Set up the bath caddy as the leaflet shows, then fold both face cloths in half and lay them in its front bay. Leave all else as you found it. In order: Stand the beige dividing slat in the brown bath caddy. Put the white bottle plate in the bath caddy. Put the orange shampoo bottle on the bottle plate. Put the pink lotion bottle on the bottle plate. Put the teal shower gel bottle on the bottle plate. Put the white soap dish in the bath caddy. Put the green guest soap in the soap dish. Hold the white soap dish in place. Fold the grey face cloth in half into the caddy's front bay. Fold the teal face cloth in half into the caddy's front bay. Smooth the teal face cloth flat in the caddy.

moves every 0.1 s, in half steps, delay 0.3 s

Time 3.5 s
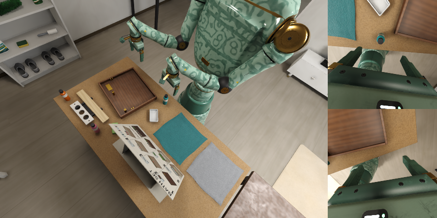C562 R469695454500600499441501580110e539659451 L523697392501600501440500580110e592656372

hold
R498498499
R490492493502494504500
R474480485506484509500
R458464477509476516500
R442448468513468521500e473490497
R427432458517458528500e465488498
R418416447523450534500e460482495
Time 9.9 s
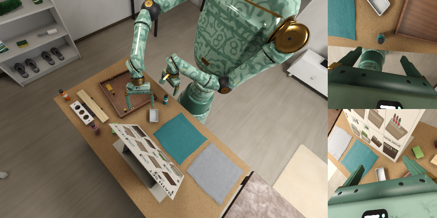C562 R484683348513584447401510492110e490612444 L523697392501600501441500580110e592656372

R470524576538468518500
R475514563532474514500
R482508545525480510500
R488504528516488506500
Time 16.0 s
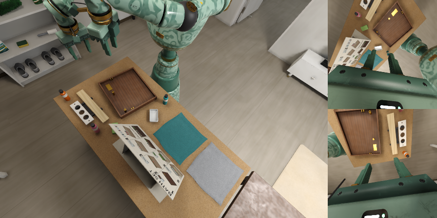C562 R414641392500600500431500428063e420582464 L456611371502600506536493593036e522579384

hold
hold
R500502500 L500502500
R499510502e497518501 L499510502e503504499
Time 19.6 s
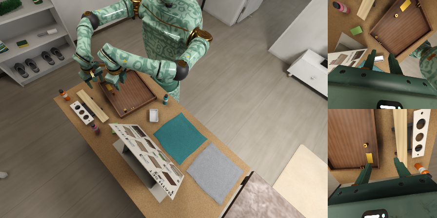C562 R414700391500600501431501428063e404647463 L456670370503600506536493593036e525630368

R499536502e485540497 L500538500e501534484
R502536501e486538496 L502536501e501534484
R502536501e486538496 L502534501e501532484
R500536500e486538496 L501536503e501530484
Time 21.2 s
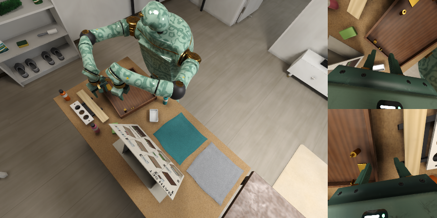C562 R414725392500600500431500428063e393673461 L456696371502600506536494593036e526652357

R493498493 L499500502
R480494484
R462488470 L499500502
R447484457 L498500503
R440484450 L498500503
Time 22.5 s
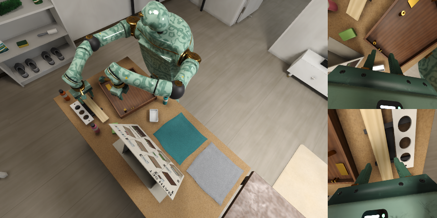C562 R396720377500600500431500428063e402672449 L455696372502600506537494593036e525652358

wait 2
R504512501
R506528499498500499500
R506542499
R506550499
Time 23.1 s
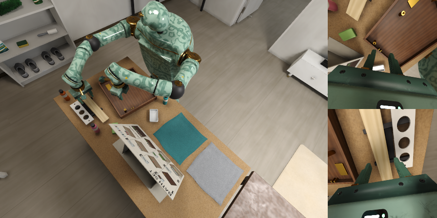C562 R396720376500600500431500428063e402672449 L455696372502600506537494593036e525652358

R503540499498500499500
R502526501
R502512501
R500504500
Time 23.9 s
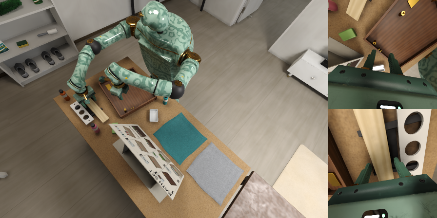C562 R397733376501600499431500428063e402680449 L455696372502600506537494593036e525652358

hold
R502496501
R500484500
R502468501500500500504
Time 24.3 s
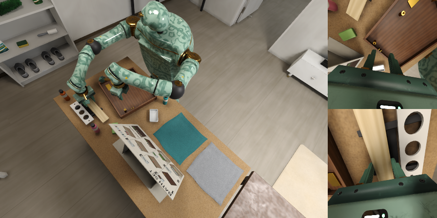C562 R397733376501600499431500428047e402680449 L455696372502600506537494593036e525652358

R509454501497500501500
R519450501494500506500
R523460498485496512500
R525476495476494515500
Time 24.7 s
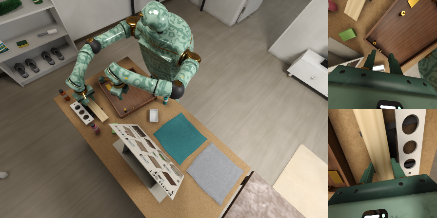C562 R397727376500600498431499428047e401677450 L455696371502600506537494593036e525652358

R531484494472494517500
R537488496472492517500
R539490495471492519500
R539492495469492518500
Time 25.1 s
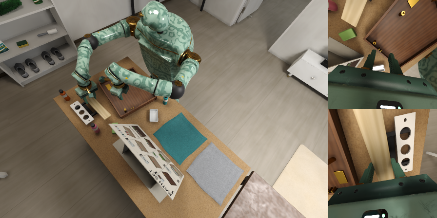C562 R402721375491598485434483427047e397675454 L455696372502600506537494593036e525652358

R541492496470492516500e488506521
R540490498472494517500
R541488496471492519500
R539488495471492519500
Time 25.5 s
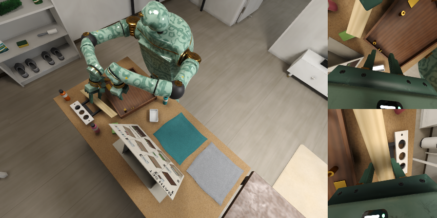C562 R410719374479590462442458430047e393677460 L455696372502600506537494593036e525652358

R539488495471492519500
R541488496471494519500
R543488497471494519500
R542488499471492519500
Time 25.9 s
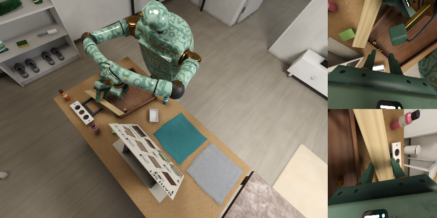C562 R419717373470576442453436439047e392679463 L455696372502600506537494593036e525652358

R542486499471492519500
R543486497471492519500
R543486497471492519500
R543486497471494519500
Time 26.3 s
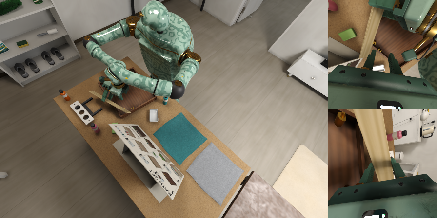C562 R428714372464557426466418454047e393684462 L455696372502600506537494593036e525652358

R543486500471494519500e519526479
R545486501469492520500e518524481
R543486500471492519500e519524482
R540486501473494515500e521522483
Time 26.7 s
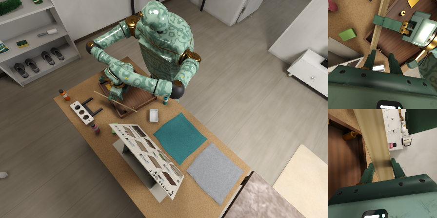C562 R437712371462533414481406472047e397690459 L455696372502600506537494593036e525652358

R531490501479496513500 L501498496
R521492502487496508500 L498500492499498502500
R509496501492498504500 L499500494
hold
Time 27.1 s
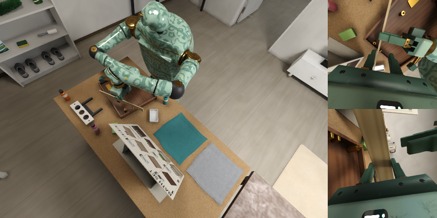C562 R447709371464508407495400493047e402696454 L455696371502600506536494593036e525652358

L502498501
hold
hold
hold
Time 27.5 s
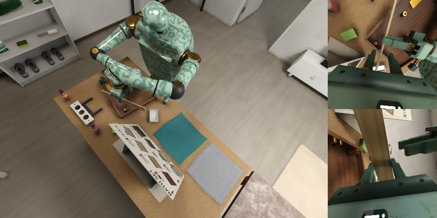C562 R448708371465504407497400497047e402697454 L455696370502600505536494593036e525652357

hold
L501498503
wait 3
L502512501501502498500
L503528502501504498500
L503540502501504498500
L503540502
L503536502
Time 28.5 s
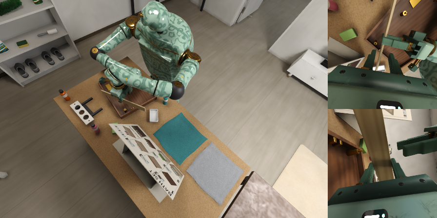C562 R448708371464504407497400497047e402697454 L455698371503600506537494593036e525653357

L502528501
L502516501
hold
hold
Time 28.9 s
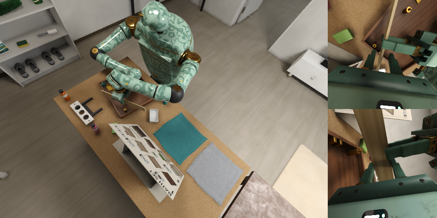C562 R448708371464504407497400496047e402697454 L456707371503600506538493592036e526659356

L501498503500500500464
hold
hold
hold
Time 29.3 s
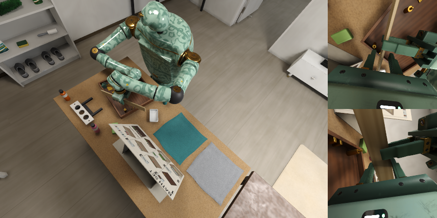C562 R448708371464504407497400497047e402697454 L456708371503600506538493592036e526660355

hold
hold
R500498500500500500519
hold
hold
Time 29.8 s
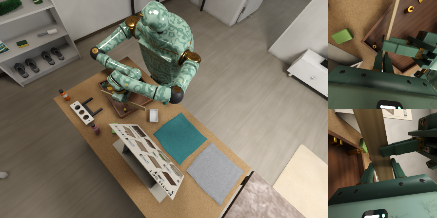C562 R448708372464505407497400496047e402697454 L456708371503600506537494593005e526660355

hold
hold
hold
R502498501
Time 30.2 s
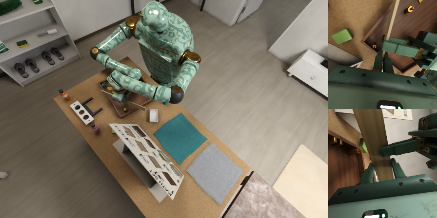C562 R448708372464505407497400496047e402697454 L456708371503600506537494593005e526660355

hold
R505498511
R510498524
R510494538503500499500
R506486548507500497500
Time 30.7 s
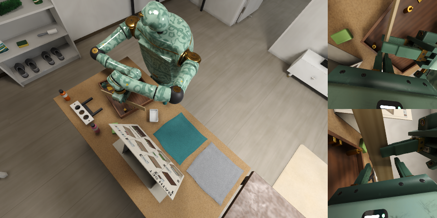C562 R448708371464505407497400496066e402697454 L456708371503600506538493592005e526660355

R486478539513502492500e484494520 L499498502500502500500
R460468516523506487500e471468522 L498498506500504500500
R446464505530506484500e467454524 L497500512500506500500
R446468509533506483500e467450528 L495500518499510502500
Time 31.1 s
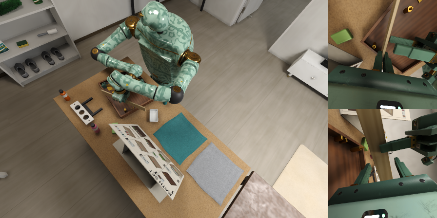C562 R449707379464508407496400493066e401700456 L456708371503600506538493592005e526660355

R449474526534506482500e469454532 L492498526497516501500
R455482542532506481500e469456539 L488498533497520501500
R461492558532506481500 L486500539499524502500
R465498570532506481500 L485500543498526503500
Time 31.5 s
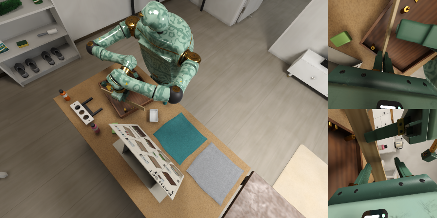C562 R439700382463530412485405473066e395691462 L455708373503600506543493590005e524660356

R469500578534506482500 L483498547498528503500
R468502580534506482500 L483498547498528503500
R468502580534506482500 L484502545499528502500
R469502583534506482500 L485504543499528502500
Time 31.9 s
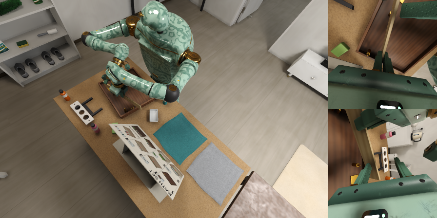C562 R430698394466556424470417453066e388682472 L452708381503600504558495581005e520661358

R470502584534506482500 L488506535498526503500
R471502582534508482500 L491510528498520503500
R470500581537508481500 L493514517499514502500
R470500581537506481500 L497516512
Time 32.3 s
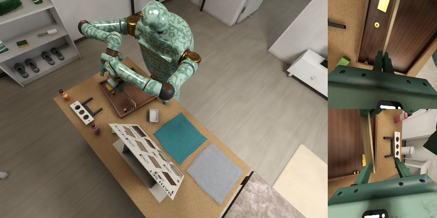C562 R423699411473577442458436436066e383674487 L448709391502600502574497567005e514662361

R470498581534506482500 L499518509
R471498582534506482500 L498520506
R471498582534506482500 L499520504
R470498581534506482500 L501520503
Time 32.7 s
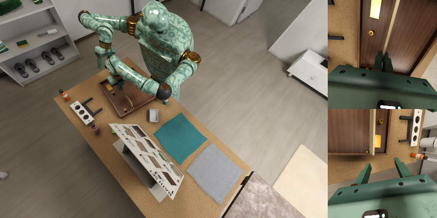C562 R417699429482592465447461424066e382668503 L447712395501600501581499559005e511665363

R476498568529506486500 L502516501
R482498548521504490500 L500512500
R488500528513502495500 L501506498
hold
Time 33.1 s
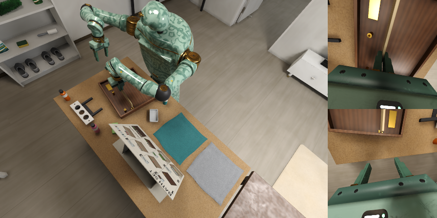C562 R410698449496599490440490420066e385665518 L446717396500600501581499559005e511669363

R501500503
hold
hold
hold
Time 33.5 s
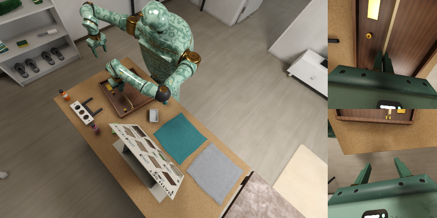C562 R408698454500600498439499421066e385665520 L446719396500600501581499559005e511669363

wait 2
L502500501
L502504501501498498500
L502510501
L500514500
L500522500e501526498
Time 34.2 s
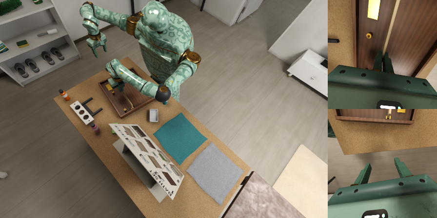C562 R409698454500600498439499421066e385665520 L446719396500600501581499559005e511669363

L502528501
L502524501
L502518501
hold
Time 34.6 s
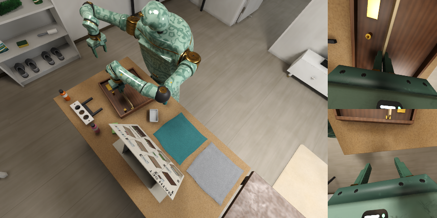C562 R409698454500600498439499421066e385665520 L446722396501600502580498559005e511673363

L500504500
hold
hold
L500502500500500500515
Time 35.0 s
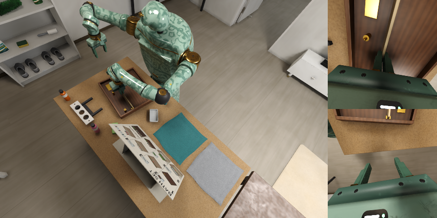C562 R409698454500600498439499421066e385665520 L447726396501600501580498559005e511676362

L500496500
L502482501
L503466502
L506448499
